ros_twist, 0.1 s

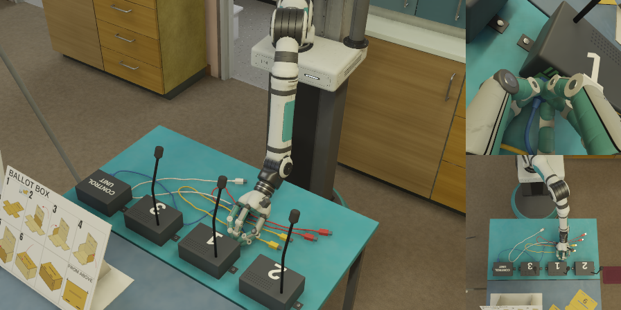R 721 190 818, 84 -4 -54, -21 -94 -26, 9, tips 0 -10 144, 6 -1 142, 5 9 143, -6 16 146, -14 -10 146. Base. Camera 1690 801 2053, -65 -42 -63, -54 84 -1

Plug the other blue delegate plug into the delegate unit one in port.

twist: {linear: {x: 0.020, y: -0.001, z: 0.000}, angular: {x: 0.00, y: 0.00, z: 0.00}}
gripper: {position: 0.000}
thumb: {thumb_x: 0.000, thumb_y: 0.000, thumb_z: 0.000}
index: {index_x: 0.000, index_y: 0.000, index_z: 0.000}
middle: {middle_x: 0.000, middle_y: 0.000, middle_z: 0.000}
ring: {ring_x: 0.000, ring_y: 0.000, ring_z: 0.000}
little: {little_x: 0.000, little_y: 0.000, little_z: 0.000}
cmd_vel: {linear: {x: 0.000, y: 0.000}, angular: {z: 0.00}}
